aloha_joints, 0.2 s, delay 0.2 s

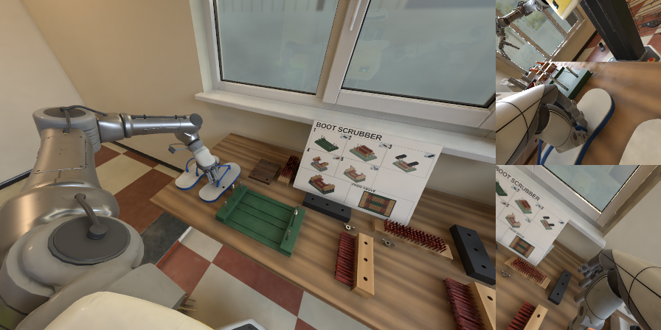R joints 16 109 -5 131 84 -59 50, 521 -428 300, 0 0 -100, 100 0 0, 104, tips 9 -10 133, 25 112 135, 7 113 135, -11 113 131. L joints 51 85 -65 91 136 -71 -107, 517 456 35, 11 -11 -99, 31 95 -7, 5, tips 17 -39 135, 26 -61 136, 7 -59 136, -11 -47 60. Torso joints 570. Base. Head 30 40. Camera 127 43 578, 66 38 -65, 50 -87 0
[0.890, 1.479, -1.139, 1.592, 2.376, -1.240, -1.875, 0.05, 0.017, -0.039, 0.135, 0.026, -0.061, 0.136, 0.007, -0.059, 0.136, -0.011, -0.047, 0.060, 0.275, 1.906, -0.087, 2.288, 1.463, -1.031, 0.878, 1.00, 0.009, -0.010, 0.133, 0.025, 0.112, 0.135, 0.007, 0.113, 0.135, -0.011, 0.113, 0.131, 0.570, 0.000, 0.000, 0.000, 0.524, 0.699]

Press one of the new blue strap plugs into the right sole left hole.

[0.928, 1.529, -1.100, 1.630, 2.397, -1.291, -1.821, 0.21, 0.015, -0.030, 0.134, 0.026, -0.071, 0.135, 0.007, -0.071, 0.135, -0.011, -0.045, 0.065, 0.275, 1.905, -0.087, 2.288, 1.463, -1.032, 0.878, 1.00, 0.009, -0.010, 0.133, 0.025, 0.112, 0.135, 0.007, 0.113, 0.135, -0.011, 0.113, 0.131, 0.570, 0.000, 0.000, 0.000, 0.521, 0.698]
